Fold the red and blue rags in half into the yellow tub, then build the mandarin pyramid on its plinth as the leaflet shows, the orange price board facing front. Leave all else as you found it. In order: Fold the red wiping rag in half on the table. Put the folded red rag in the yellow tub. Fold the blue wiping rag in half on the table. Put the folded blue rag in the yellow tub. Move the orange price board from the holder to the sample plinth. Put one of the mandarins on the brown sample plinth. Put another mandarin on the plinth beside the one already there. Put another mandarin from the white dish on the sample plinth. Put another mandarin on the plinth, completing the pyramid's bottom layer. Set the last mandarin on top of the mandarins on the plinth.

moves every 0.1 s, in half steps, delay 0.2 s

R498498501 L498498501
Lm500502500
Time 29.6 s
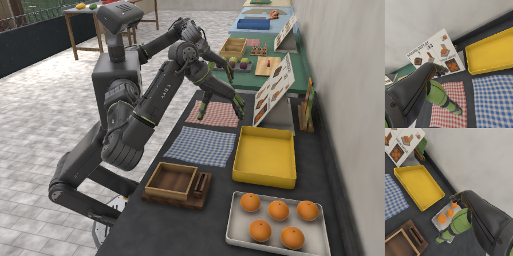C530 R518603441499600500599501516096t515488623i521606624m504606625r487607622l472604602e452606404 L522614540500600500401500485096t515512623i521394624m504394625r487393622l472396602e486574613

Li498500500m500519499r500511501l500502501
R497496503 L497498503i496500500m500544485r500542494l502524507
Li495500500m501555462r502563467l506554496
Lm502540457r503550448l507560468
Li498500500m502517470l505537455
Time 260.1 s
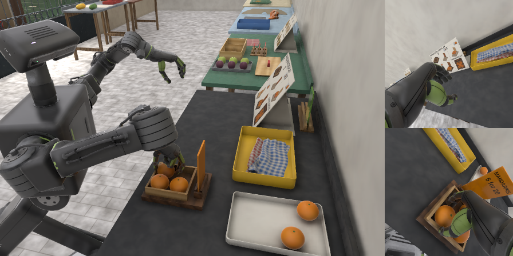C530 R472664455484598492599516495066t515506624i524587626m507586626r490541558l478541552e476584391 L478605532530595507408531478042t515482625i521425625m504425625r488425621l472422609e393603571

R499478498t500501500r500500504l500500503
R500456497t500497500i500505500m500505500r500500502l500500502
R498434491r500500502
R499422480
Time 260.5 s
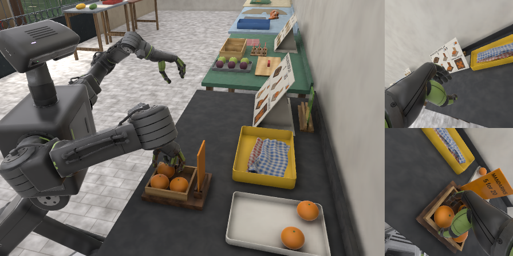C530 R472661455484598492599516495069t515504624i524588625m507588625r490540564l478540557e476583391 L479605532530595507408531478042t515482625i521425625m504425625r488425621l472422609e393603571

R507440448500498497500l501500501
R514466412500496497500
R515482395500494497500l500499501
R517488394499494496500l500499501
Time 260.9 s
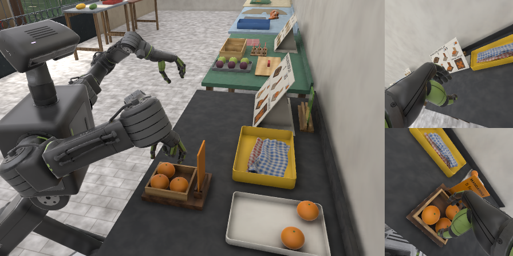C530 R473648448486599492599514496076t515501624i524592625m507593626r490540566l479540558e473575383 L478605532531595507408531478042t515482625i521425625m504425625r488425621l472422609e393603571

R518492395499494496500e468500387
R519492397499494496500e458506385
R529492399499496496500e451516388
R544494408500496497500e448526398
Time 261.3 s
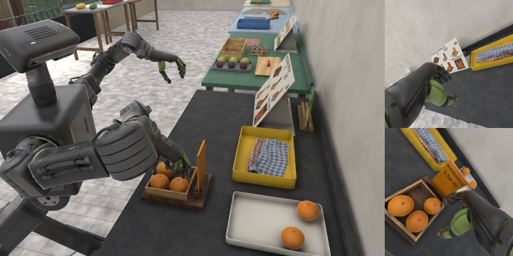C530 R478645424489599492599511500077t515501624i524592625m507593626r490540566l479539559e469574357 L479605532530595507408531478042t515482625i521425625m504425625r488425621l472422609e393603571

R566500426500494497500e458528426
R587504445499494496500
R597506460499496496500
R600506468501496494500
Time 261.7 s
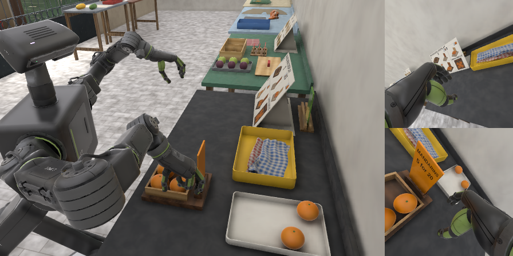C530 R490645406491599492599509505077t515501624i524592625m507593626r490540566l479539559e458579335 L478605532531595507408531478042t515482625i521425625m504425625r488425621l472422609e393603571

R601506469501496494500
R601506469
R600506471501496494500e514512511
R601506472e517512515
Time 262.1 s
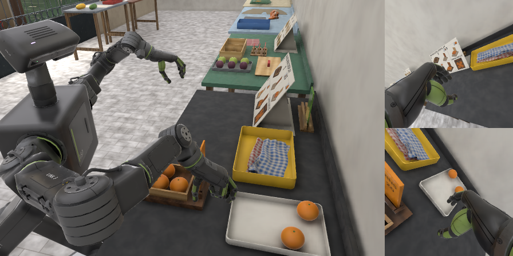C530 R513647399494599491599507508077t515501624i524592625m507593626r490540566l479539559e457585331 L478605532530595507408531478042t515482625i521425625m504425625r488425621l472422609e393603571

R600508471501496494500e523514522
R601506472501496494500e525514528
R601506472501496494500
R599506473501496494500
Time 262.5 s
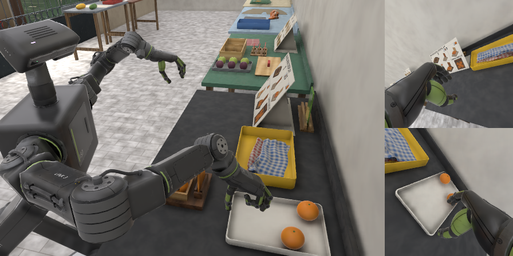C530 R535649392497600491599504511077t515501624i524592625m507593626r490540566l479539559e461588335 L479605532530595507408531478042t515482625i521425625m504425625r488425621l472422609e393603571

R595504474501496494500
R589504477501496494500
R569502483
R545502489
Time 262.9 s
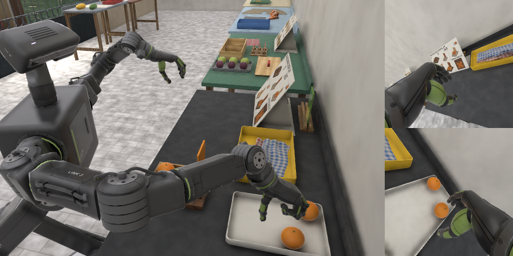C530 R557651386500600491599502514077t515501624i524592625m507593626r490540566l479539559e468592343 L479605532530595507408531478042t515482625i521425625m504425625r488425621l472422609e393603571

R522498498
R506498501
R498498501500498497500
hold
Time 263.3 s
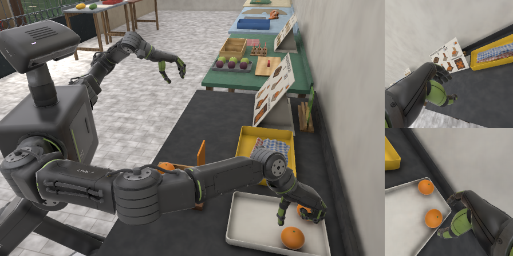C530 R566652384501600491599501515077t515501624i524592625m507593626r490540566l479539559e473596351 L479605532530595507408531478042t515482625i521425625m504425625r488425621l472422609e393603571

hold
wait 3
R498498501
hold
hold
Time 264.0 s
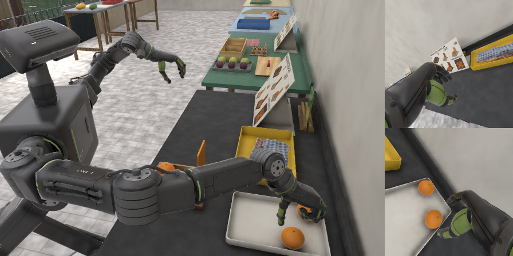C530 R566652384502600491599500515077t515501624i524592625m507593626r490540566l479539559e472596350 L479605532530595507408531478042t515482625i521425625m504425625r488425621l472422609e393603571

hold
R496520498t500503500i500499500m500499499
R494544499t500510500i499495500m499495499r500500498l500500499
R496556498t500505500i500498500m500498500r499500500l501500500
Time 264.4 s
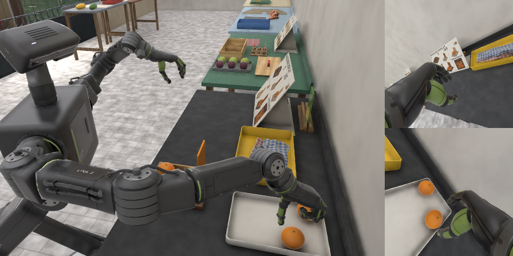C530 R566652385502600491599499515077t515501624i524592625m507593626r490540566l479539559e473596351 L479605532530595507408531478042t515482625i521425625m504425625r488425621l472422609e393603571

R497556497t500511500i500494500m500494500r500500498l500500498
R497552500t500504500m500495500r500500501l500500501
R497540500t500503500i500496500m500495500
R499520498t500503500i500495500m500495500
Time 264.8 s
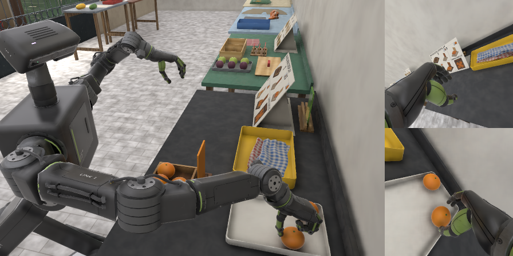C530 R565665385502600491599500515061t515511625i524587626m506587625r490540565l479539558e473601350 L479605532530595507408531478042t515482625i521425625m504425625r488425621l472422609e393603571

R499506498t500498500i500495500m500495500
Ri500501500m500495500
Rt500507500i500498500m500498500r500500499l501500499
Rt501518498i499494499m500496499r500500497l501500497
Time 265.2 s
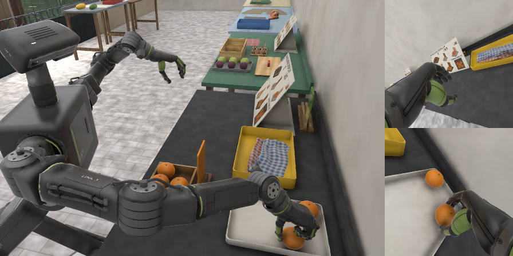C530 R565669385502600492599499515057t515510625i524583626m506582625r490540566l478539560e473604351 L478605532530595507408531478042t515482625i521425625m504425625r488425621l472422609e393603571

Rt501525496i499489499m500492498
Rt501522496i499490499r500500497l501500497
Rt502523496i499488499m500488498r500500497l501500497
Ri499487499
